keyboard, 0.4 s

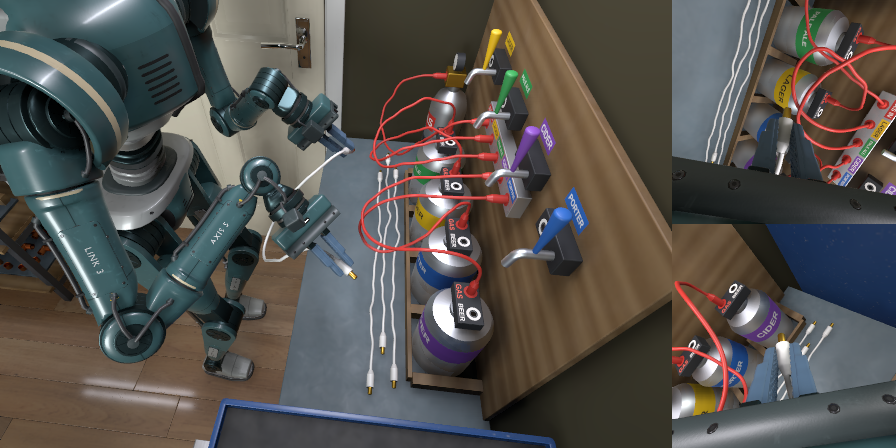R 19 560 361, 66 64 -39, -69 29 -66, 14. L 29 539 656, 74 67 -2, 67 -74 9, 14. Base. Camera 839, 1 78 63, 100 -2 0

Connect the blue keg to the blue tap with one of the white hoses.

R> d28 r59 w1 q8 l2 x14 L> d26 r67 s68 k16 q1 l3 x14
